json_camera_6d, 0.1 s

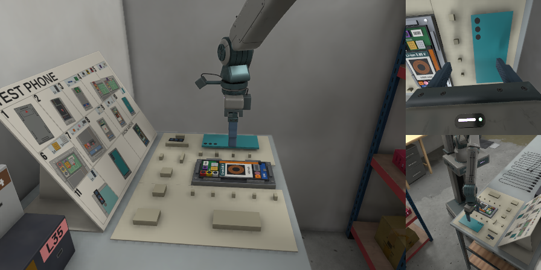R 82 -3 772, 1 90 43, 9 -43 90, 90. Camera 390, -1 -90 -44
{"arm": {"position": [0.082, -0.003, 0.772], "rotation": [-0.996, -0.027, 0.083, 0.087, -0.431, 0.898], "gripper": 0.090}}

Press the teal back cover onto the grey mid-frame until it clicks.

{"arm": {"position": [0.082, -0.010, 0.807], "rotation": [-0.996, -0.029, 0.083, 0.088, -0.433, 0.897], "gripper": 0.090}}
